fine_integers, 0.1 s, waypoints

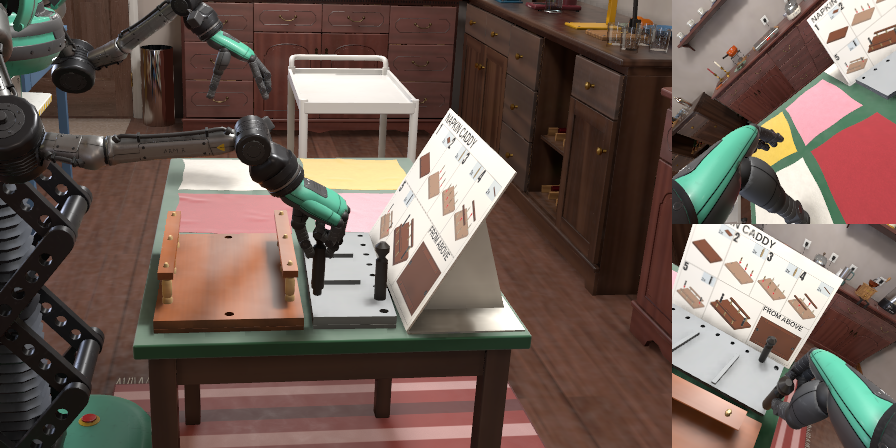R 530 -403 891, 0 20 -98, 100 -1 0, 6, tips 16 32 124, 15 60 125, 7 45 63, -11 43 55, -22 42 50. L 417 262 992, 0 0 -100, -100 0 0, 96, tips 15 12 123, 21 -106 124, 4 -106 125, -13 -107 122, -28 -104 102. Base. Camera 385 -1682 1406, 12 93 -34, 99 -12 3
52990,-40316,89128,-21315,-21033,-2167,605,1595,3162,12391,1546,6046,12540,676,4487,6303,-1055,4288,5542,-2220,4214,5043,41701,26235,99176,-22192,22234,-32,9600,1503,1199,12308,2111,-10566,12423,402,-10620,12530,-1254,-10691,12154,-2814,-10436,10223,0,0,0

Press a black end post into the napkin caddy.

46234,-40108,89178,-21271,-21136,-2174,0,1719,4278,12080,1756,4926,12196,672,4490,6296,-987,4229,5587,-2156,4165,5086,41694,26227,99173,-22210,22173,-40,9600,1502,1198,12309,2111,-10566,12424,402,-10620,12530,-1255,-10691,12154,-2815,-10436,10223,14,-6,10
